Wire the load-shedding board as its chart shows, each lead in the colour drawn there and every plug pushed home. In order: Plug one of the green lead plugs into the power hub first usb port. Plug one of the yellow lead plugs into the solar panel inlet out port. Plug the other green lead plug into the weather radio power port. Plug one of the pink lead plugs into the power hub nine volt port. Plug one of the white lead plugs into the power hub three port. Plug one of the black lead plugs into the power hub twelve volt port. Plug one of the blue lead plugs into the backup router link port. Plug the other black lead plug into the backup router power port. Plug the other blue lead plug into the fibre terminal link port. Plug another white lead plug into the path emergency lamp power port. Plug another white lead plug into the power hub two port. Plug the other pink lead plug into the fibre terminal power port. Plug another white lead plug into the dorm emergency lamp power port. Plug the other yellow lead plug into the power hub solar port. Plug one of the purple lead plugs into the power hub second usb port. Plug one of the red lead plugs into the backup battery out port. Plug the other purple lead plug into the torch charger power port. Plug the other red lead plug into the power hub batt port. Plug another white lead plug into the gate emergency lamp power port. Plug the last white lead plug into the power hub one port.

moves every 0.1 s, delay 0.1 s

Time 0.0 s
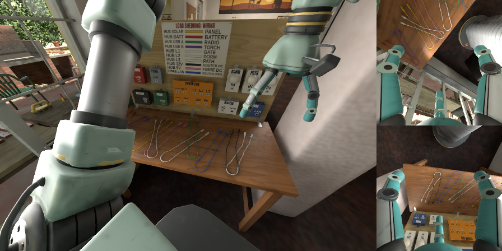C538 R553539321500600500419500559142t500418647i571541647m429541647e584500261 L442518376500600500581500441142t500582647i571459647m429459647e477486320 E536538

R500499498 L500499498
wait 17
Rt500501500i499500500m501500500 L501498498t500499500i499501500m501500500
R502500498t500509500i492496500m508496500 L502499498t500491500i492505500m508505500
R504501498t500512500i490494500m510494500 L504501498t500488500i490506500m510506500
R504502497t500511500i491494500m509494500 Lt500489500i490505500m510506500
Rt500508499i491495499m509495499 Lt500492500i491505500m509505500
Rt500506500i491495500m509495500 Lt500494500i490505500m510506500
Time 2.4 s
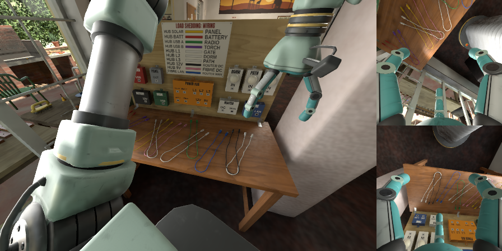C538 R554540321500600499419500559123t500431647i560535647m440535647e585500261 L443519376500600500581500441123t500569647i560465647m440465647e478487321 E536538

Rt500505500i491495500m509495500 Lt500495500i490506500m510506500
Rt500506500i490494500m510494500 Lt500495500i491506500m510505500
Rt500507500i490494500m510494500 Lt500493500i490506500m510506500
Rt500508500i490494500m510494500 Lt500492500i490506500m510506500
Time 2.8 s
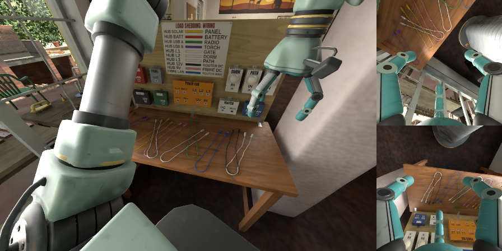C538 R554540321500600500419500559104t500437647i550529647m450529647e585500261 L443519376500600500581500441103t500563647i550471647m450471647e478487321 E536538

Rt500508500i490494500m510494500 L501498497t500492500i490506499m510506499
R501498497t500508500i490494500m510494500 L501497496t500492500i490506494m510506494
Rt500508500i490494500m510494500 L501497496t500491500i489506490m510506490
Rt500508500i489494500m511494500 Lt500491499i489506487m511506487
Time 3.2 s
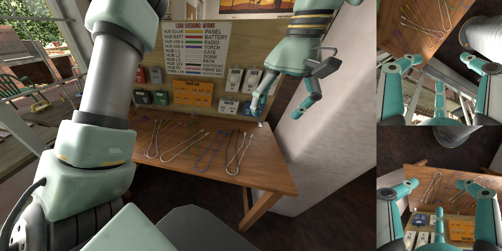C538 R554540321500600499419500559076t500448647i537521647m463521647e585500261 L443519375500600500581500441074t500552647i536480644m464480644e478486320 E536538

R500498497t500511500i489494500m511494500 Lt500489495i490505491m510505491
Rt500512500i489494500m511494500 Lt500488490i491505495m509505495
Rt500512500i491494500m509494500 Lt500488488i493504498m507504498
Rt500512500i495497500m505497500 Lt500488490
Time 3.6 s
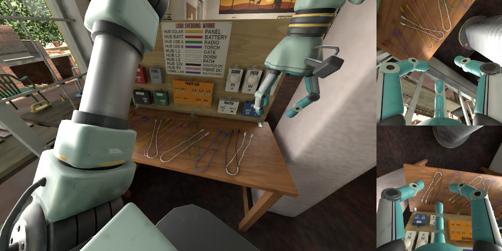C538 R554540321500600500419500559052t500459647i526515647m474515647e585500261 L443519375500600500581500441049t500540642i525485633m475485633e478486320 E536538

Rt500512500i497498500m503498500 Lt500491495i497502500m503502500
Rt500503499i495498498m505498498 Lt500493498
Rt500510496i485491493m515491493 L499499497500500502500t500495499
Rt500503499i498499499m502499499 L497499496499500503500t500504502i498501499m502501499
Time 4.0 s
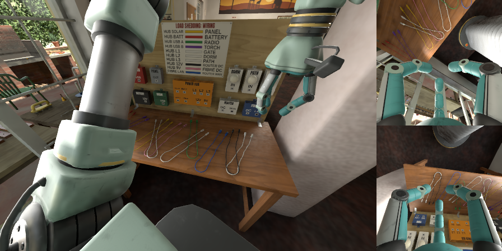C538 R554540321500600500419500559032t500472646i519511646m481511646e585500261 L443519375500600500581500441033t500527633i520488633m480488633e479486320 E536538

Rt500511497i490494495m510494495 L495500496498500505500t500498498i491505494m509506494
Rt500498502i508504503m492504503 L493501495497500507500t500497500i501500500m499500500
Rt500501500i499500500m501500500 L490502495496500510500i502499501m498499501
Rt500497503i508505504m492505504 L488501493495500512500
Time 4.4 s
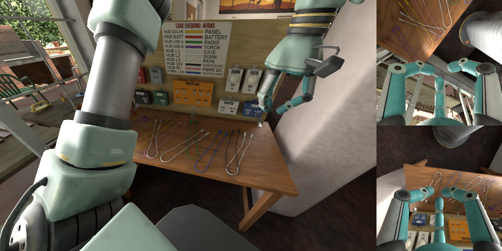C538 R554540321500600500419500559020t500478645i514508644m486508644e585500261 L441519374494600497580504441025t500524632i516491630m484491630e480488321 E536538

Rt500500501 L486500492495500514500
L485499491494500516500
L484497490492501518500
L484495489491501520500
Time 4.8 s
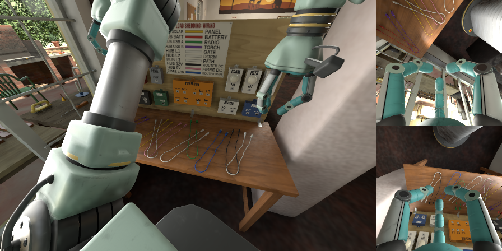C538 R554540321500600500419500559029t500477646i519511647m481511647e585500261 L436520372477597491579513440029t500523633i519489632m481489632e485491323 E536538

L483492488490501522500
L483489487489501523500
L484485487487501525500
L486482486485501526500
